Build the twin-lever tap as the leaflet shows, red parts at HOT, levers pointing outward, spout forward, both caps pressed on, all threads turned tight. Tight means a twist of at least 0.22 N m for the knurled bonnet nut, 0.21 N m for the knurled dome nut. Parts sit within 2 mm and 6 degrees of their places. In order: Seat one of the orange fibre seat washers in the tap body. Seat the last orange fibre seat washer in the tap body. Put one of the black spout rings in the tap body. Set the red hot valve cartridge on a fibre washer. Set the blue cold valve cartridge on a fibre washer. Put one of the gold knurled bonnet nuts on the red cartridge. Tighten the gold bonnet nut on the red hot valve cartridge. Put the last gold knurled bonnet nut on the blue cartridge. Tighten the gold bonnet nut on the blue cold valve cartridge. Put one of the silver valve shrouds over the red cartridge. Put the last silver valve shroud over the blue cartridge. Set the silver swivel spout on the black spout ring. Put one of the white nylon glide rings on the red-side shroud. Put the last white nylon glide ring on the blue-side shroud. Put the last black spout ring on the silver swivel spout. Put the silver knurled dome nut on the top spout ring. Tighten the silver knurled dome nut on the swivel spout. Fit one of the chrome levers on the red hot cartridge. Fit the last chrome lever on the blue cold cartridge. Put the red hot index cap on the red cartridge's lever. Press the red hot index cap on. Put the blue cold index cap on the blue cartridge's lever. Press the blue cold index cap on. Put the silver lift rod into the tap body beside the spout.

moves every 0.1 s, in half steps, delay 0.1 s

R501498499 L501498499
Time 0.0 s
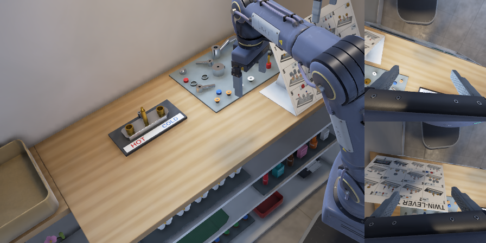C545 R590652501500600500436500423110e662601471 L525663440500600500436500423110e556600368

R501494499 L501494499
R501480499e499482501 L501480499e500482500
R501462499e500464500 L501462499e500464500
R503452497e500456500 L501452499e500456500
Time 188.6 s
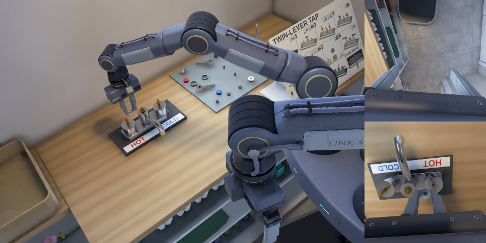C545 R419714475501600500419501441025e492634456 L512650332500600500536500407110e590587324

R490512493
hold
R501498499500500500500
hold
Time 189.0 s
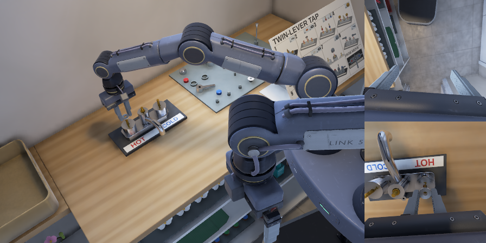C545 R418716474500600500419500441025e491636456 L512649332500600500536500407110e590587324

hold
R503502500
R503506500
R503510500
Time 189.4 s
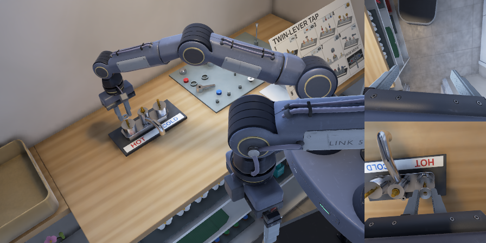C545 R417717474500600500419500441025e491637456 L512650332500600500536500407110e590587324

R503510500
hold
hold
hold
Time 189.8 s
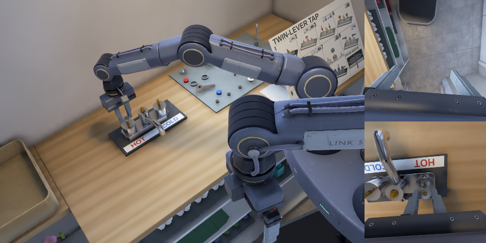C545 R417718474500600500419500441025e491638456 L512650332500600500536500407110e590587324

R503512500
R503526500
R504532498
R501526499
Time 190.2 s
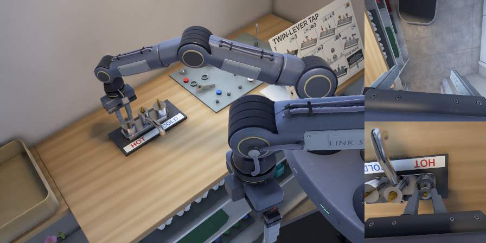C545 R417722474500600500419500441025e490640456 L512650332500600500536500407110e590587324

R501514499
hold
R504498498
hold
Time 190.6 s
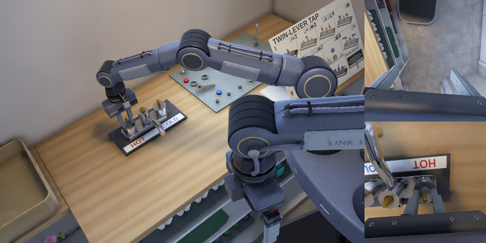C545 R417725474500600500419500441025e490641456 L512649332500600500536500407110e590587324

hold
R503498500500500500510
R503498500500500500509
hold
hold
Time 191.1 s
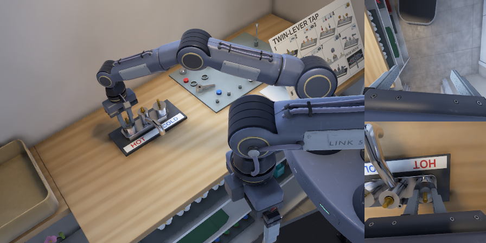C545 R418725474500600500419500441034e490641456 L512650332500600500536500407110e590587324

R501496499
R501482499
R504462498500500500506
R511440502500502500500
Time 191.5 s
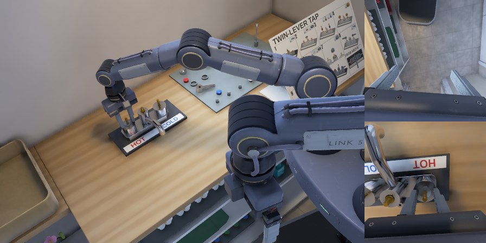C545 R418720474500600500419500441035e490639456 L512650332500600500536500407110e590587324

R521432509500506500500
R549440524500512500500
R577452534500516500500
R592466543500518500500
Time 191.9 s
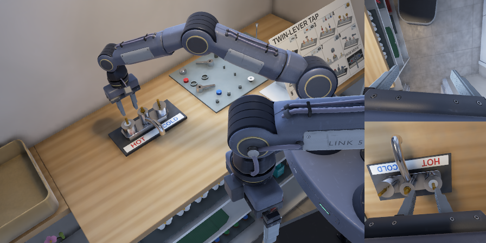C545 R427709479500600500415500447040e498624457 L512650332500600500536500407110e590587324

R596476547500518500500
R598484545500518500500
R598488545500516500500
R598492545500516500500
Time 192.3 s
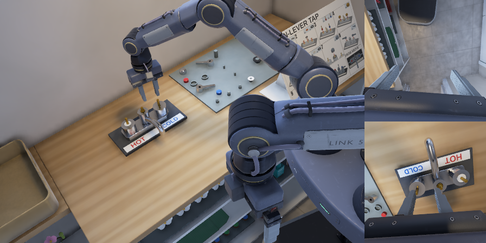C545 R448706489499600500409499459040e511609461 L512650332500600500536500407110e590587324

R596496547499518499500
R596500547500518497500
R599502547501518499500
R599506547500518500500
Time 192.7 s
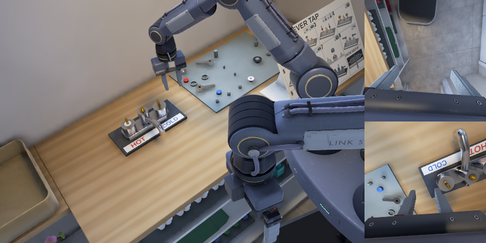C545 R468706499500600500404500471040e522601466 L512650332500600500536500407110e590587324

R600508548500518500500
R598510548500518500500
R595512545500518500500
R596516547500518500500
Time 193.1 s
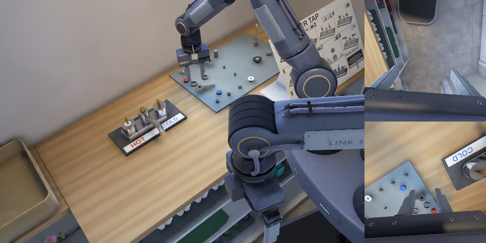C545 R488708509499600500401499485040e531597470 L512649332500600500536500407110e590587324

R598518545501518499500
R596522547501518499500
R593524544500518500500
R595528545500518500500
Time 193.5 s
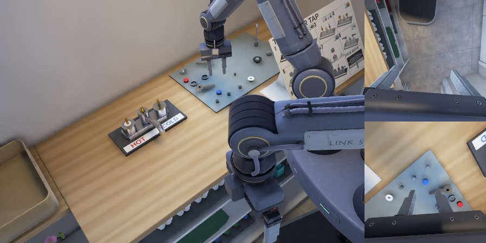C545 R509714519500600500400500498040e536596474 L512650332500600500536500407110e590587324

R593530544500518500500
R592536543500518500500
R585540541500516500500
R573542536501516499500
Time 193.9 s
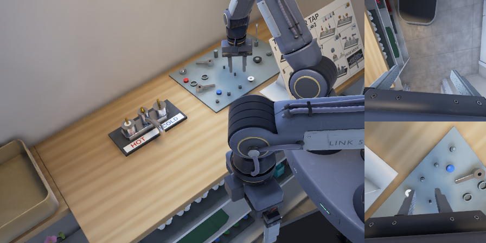C545 R528721528499600500401499511040e536600482 L512650332500600500536500407110e590587324

R563540529501514499500
R543534519500510500500
R526528511500506500500
R511516505500504500500
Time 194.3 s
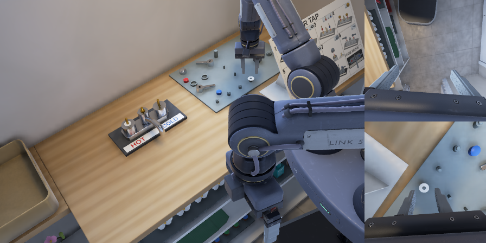C545 R537730533500600500402500519040e535606489 L512649332500600500536500407110e590587324

hold
hold
hold
hold
R500514497
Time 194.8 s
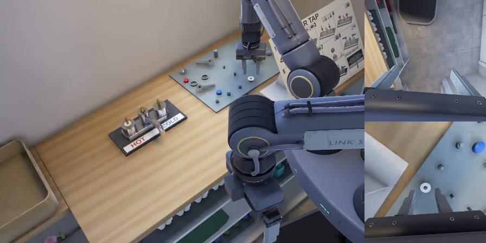C545 R538730534500600500402500520040e534607490 L512649332500600500536500407110e590587324

R500528497500498500500
R501532499
R503526500
R503516497
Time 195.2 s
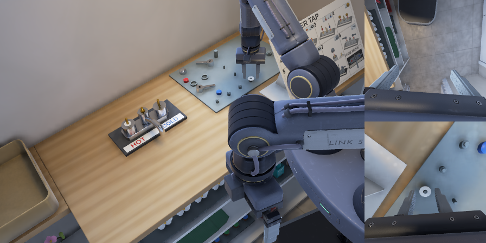C545 R537737533500600499402500519040e533611493 L512649332500600500536500407110e590587324

hold
hold
R501498499501500501481
hold
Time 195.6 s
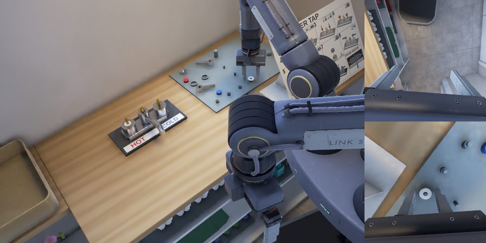C545 R538737533500600500402500519040e533611494 L512649332500600500536500407110e590587324

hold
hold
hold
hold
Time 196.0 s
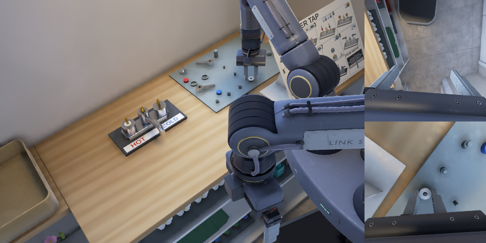C545 R537737533500600500402500519025e533611494 L512649332500600500536500407110e590587324

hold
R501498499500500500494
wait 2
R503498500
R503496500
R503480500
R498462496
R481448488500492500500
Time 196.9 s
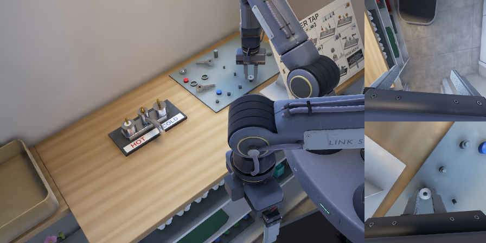C545 R537733533500600500402500519026e534608491 L512649332500600500536500407110e590587324

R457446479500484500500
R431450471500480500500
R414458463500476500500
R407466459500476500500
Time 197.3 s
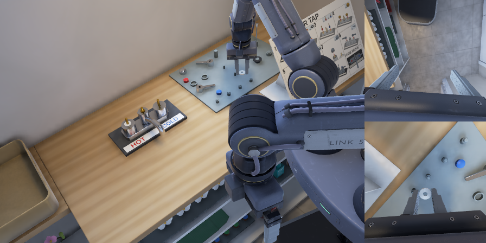C545 R521722526500600500400500502026e533601482 L512650332500600500536500407110e590587324

R403470458500476500500
R403472458500474500500
R405474458499474501500
R402476455499476501500
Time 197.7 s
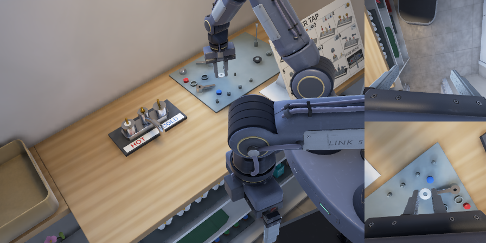C545 R499717517500600500401500484025e530600475 L512650332500600500536500407110e590587324

R402480455500476500500
R400482455500474500500
R400482455500474500500
R403486458500476503500
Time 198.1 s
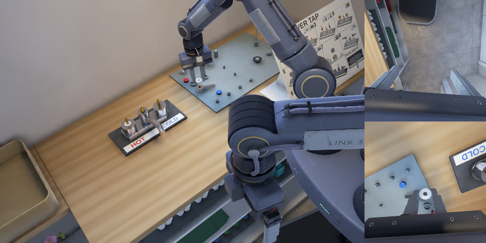C545 R477713508501600500406501466025e523602470 L512650332500600500536500407110e590587324

R401488456500476503500
R401490456500476500500
R405494458500476500500
R415502461499478501500
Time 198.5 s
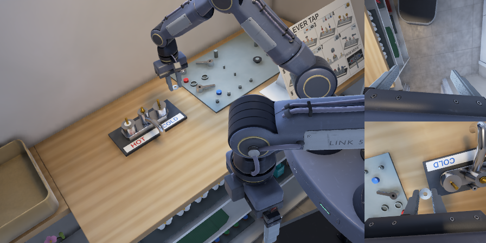C545 R458712500501600500413501451025e513608466 L512650332500600500536500407110e590587324

R427508467500480503500
R448516476501486501500
R470520485500490500500
R489514495
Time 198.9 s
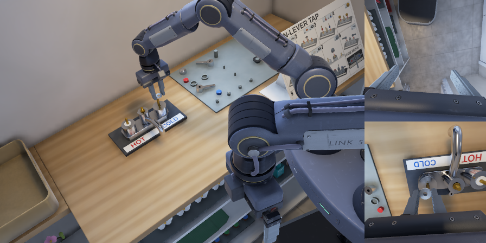C545 R446715494501600500419501441025e506615465 L512650332500600500536500407110e590587324

hold
hold
hold
R504502498
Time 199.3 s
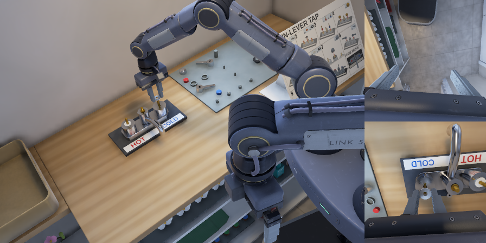C545 R446716494500600500419500441025e506616465 L512649332500600500536500407110e590587324

R504508498
R503510500
R503508500
R503504500
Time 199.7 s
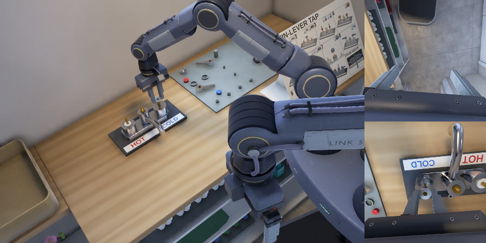C545 R446718494500600500419500441025e505617465 L512649332500600500536500407110e590587324

hold
hold
hold
R503512497
R503528497
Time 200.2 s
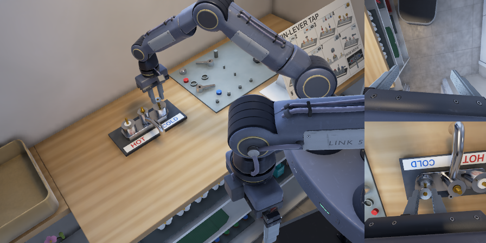C545 R446719495500600500419500441025e504617465 L512650332500600500536500407110e590587324

R504532498
R503524500
R503512500500500503500
hold
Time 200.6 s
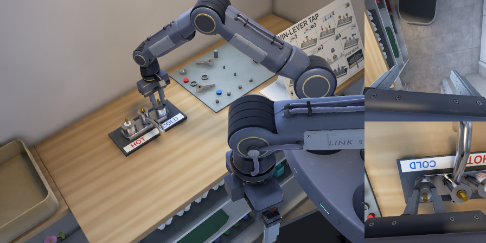C545 R446725494500600500419500441025e503620466 L512650332500600500536500407110e590587324

hold
hold
R501498499500500500510
R501498499500500500509
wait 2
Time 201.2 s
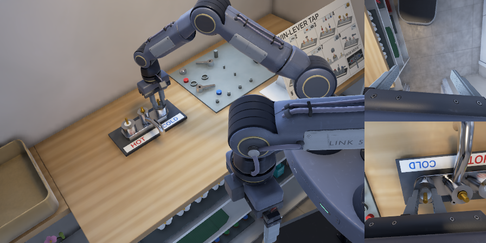C545 R446725494500600500419500441025e503620466 L512650332500600500536500407110e590587324

hold
hold
R503490500
R503474500
